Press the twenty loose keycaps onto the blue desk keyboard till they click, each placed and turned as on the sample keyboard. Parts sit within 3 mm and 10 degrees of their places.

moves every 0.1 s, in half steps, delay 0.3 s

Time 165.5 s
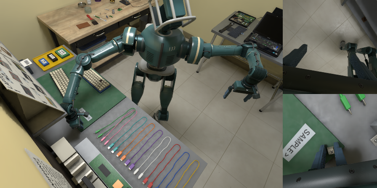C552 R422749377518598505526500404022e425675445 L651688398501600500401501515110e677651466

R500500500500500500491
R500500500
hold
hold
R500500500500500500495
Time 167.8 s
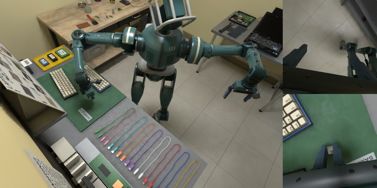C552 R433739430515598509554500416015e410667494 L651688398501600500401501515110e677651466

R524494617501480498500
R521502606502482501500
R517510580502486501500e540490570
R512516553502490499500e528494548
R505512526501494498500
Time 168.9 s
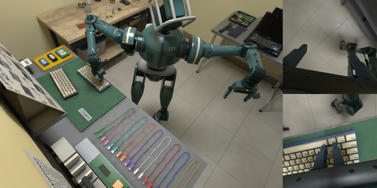C552 R441739471513598513573500432015e424663535 L651688398501600500401501515110e677652466

hold
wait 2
R499508502
R501514502
R502514501
R500510500
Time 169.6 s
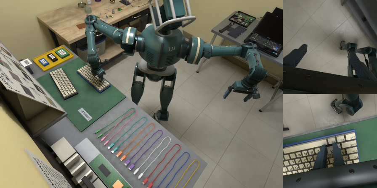C552 R441739471513598513573500432015e424663535 L651688398501600500401501515110e677652466

hold
R500502500500500500510
R500502500500500500506
hold
hold
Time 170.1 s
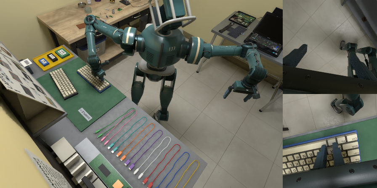C552 R441742471513598513573500432015e424663534 L651688398501600500401501515110e677652466

hold
hold
R500494500
R500490500500500500479
R500492500
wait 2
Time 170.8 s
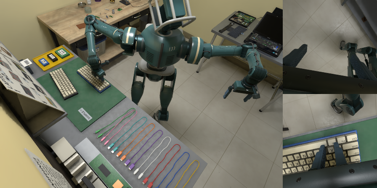C552 R441742471513598513573500432021e424663534 L651688398501600500401501515110e677652466

hold
R500506500
R500514500
R500518500
R500518500
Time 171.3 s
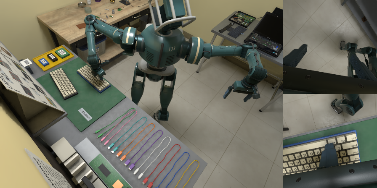C552 R441741471513598513573500432000e424663535 L651688398501600500401501515110e677652466

R500518500
R500518500
hold
hold
hold
R498490499500500500500e505506506
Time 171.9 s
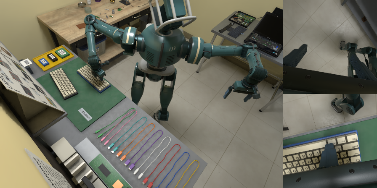C552 R441743471512598513573500432000e423663534 L652689398500600500401500515110e677652466

R497460495500500500540e509504513
R492426485500500500540e507508510
R487408473500500500540
R476402454501500498540
R464404438501500498540
R458412428501500498540
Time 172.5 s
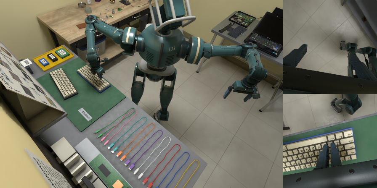C552 R440732469512599513573500431011e424664535 L651688398501600500401501515110e677652466

R458428428501500498533
R466448438
R476466454
R486484475
hold
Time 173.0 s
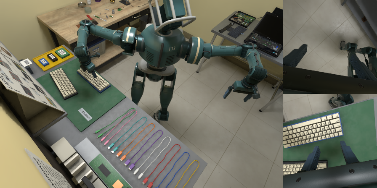C552 R430711453513598513573500431056e417665522 L651688398501600500401501515110e677652466

hold
hold
hold
hold
hold
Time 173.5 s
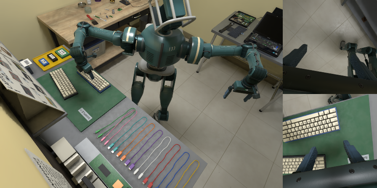C552 R428707448513598513573500431067e414665515 L651688398501600500401501515110e677652466

hold
hold
hold
hold
hold
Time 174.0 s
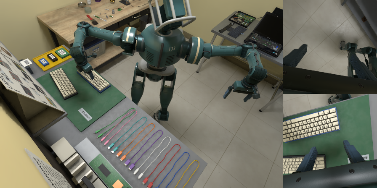C552 R428708448513598513573500431067e414665515 L651688398501600500401501515110e677652466

done
